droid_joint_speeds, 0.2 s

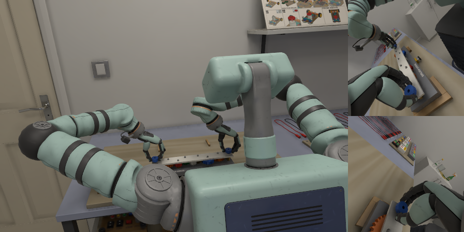R joints 132 35 -99 92 -115 141 -51, 470 -66 925, 0 0 -100, -29 -96 0, 21, tips 11 22 105, 20 56 105, 6 55 106. L joints 124 93 -104 115 153 -63 -36, 473 221 926, 0 0 -100, -12 99 0, 20, tips 15 -24 104, 21 -56 106, 5 -56 106. Torso joints 124. Base. Camera -299 228 1382, 93 -11 -36, -14 -99 -6

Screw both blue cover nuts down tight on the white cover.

[0.27, 0.09, -0.11, 0.66, -0.26, -0.60, -0.80, 0.71, -0.002, -0.012, 0.002, 0.001, 0.008, 0.001, 0.001, 0.006, 0.002, 0.31, 0.40, -0.24, 0.69, -1.55, 0.96, 2.08, 0.72, -0.001, 0.012, 0.002, 0.002, -0.005, 0.002, 0.000, -0.008, 0.002, 0.001, -0.001, 0.000, 0.00]
